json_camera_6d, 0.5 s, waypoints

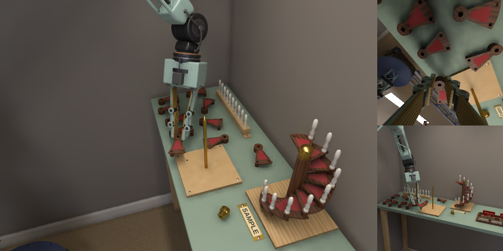R -30 21 892, -10 95 29, 91 20 -36, 27. Base. Camera 652, -7 -77 -63
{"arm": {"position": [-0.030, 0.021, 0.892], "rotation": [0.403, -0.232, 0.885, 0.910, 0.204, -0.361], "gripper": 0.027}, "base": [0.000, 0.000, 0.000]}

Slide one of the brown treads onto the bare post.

{"arm": {"position": [-0.010, -0.033, 0.792], "rotation": [0.850, 0.030, 0.526, 0.429, 0.540, -0.724], "gripper": 0.000}, "base": [0.000, 0.000, 0.000]}
